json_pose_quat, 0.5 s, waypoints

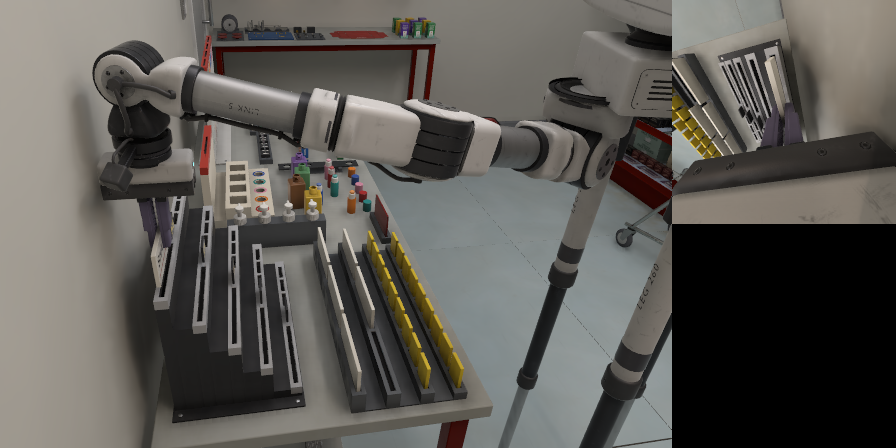R 872 237 267, 0 0 -100, 97 22 0, 5. Base. Camera 610 822 656, 3 -86 -52, -100 -5 3
{"arm": {"position": [0.872, 0.237, 0.267], "rotation": [0.001, -0.623, -0.782, 0.000], "gripper": 0.005}, "base": [0.000, 0.000, 0.000]}

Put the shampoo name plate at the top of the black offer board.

{"arm": {"position": [0.870, 0.237, 0.254], "gripper": 0.000}}
